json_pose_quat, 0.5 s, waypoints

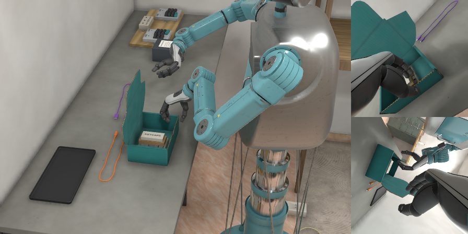R 469 -272 1014, 79 51 -34, -51 85 8, 40, tips 15 19 124, 21 74 125, 4 75 125. L 379 -73 924, 0 0 -100, -100 9 0, 36, tips 15 -21 124, 21 -73 126, 4 -72 126. Base. Camera 235 1611 2026, 7 -84 -54, -100 -9 1
{"right": {"position": [0.469, -0.272, 1.014], "rotation": [0.544, -0.195, 0.795, 0.186], "gripper": 0.040, "thumb": [0.015, 0.019, 0.124], "index": [0.021, 0.074, 0.125], "middle": [0.004, 0.075, 0.125]}, "left": {"position": [0.379, -0.073, 0.924], "rotation": [0.001, 0.674, -0.738, -0.001], "gripper": 0.036, "thumb": [0.015, -0.021, 0.124], "index": [0.021, -0.073, 0.126], "middle": [0.004, -0.072, 0.126]}, "base": [0.000, 0.000, 0.000]}

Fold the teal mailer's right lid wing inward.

{"right": {"position": [0.498, -0.239, 1.043], "rotation": [0.649, -0.412, 0.594, 0.239]}, "left": {"rotation": [0.001, 0.669, -0.743, -0.001], "thumb": [0.015, -0.022, 0.125], "middle": [0.004, -0.072, 0.125]}}
